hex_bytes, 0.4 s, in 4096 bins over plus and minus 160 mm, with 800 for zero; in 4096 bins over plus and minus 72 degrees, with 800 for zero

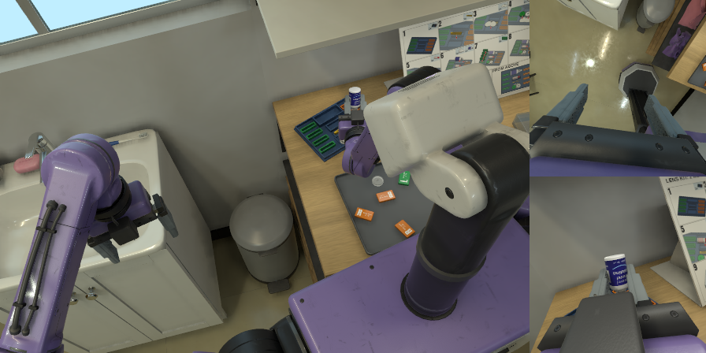R 126 899 851, 6 3 100, 100 0 -6, 31. L -295 623 321, 0 100 0, 92 0 40, 94. Base. Camera 1827, -12 82 56, 99 14 0

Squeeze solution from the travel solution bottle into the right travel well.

800800800800800800FD2800800800800800800000800800800
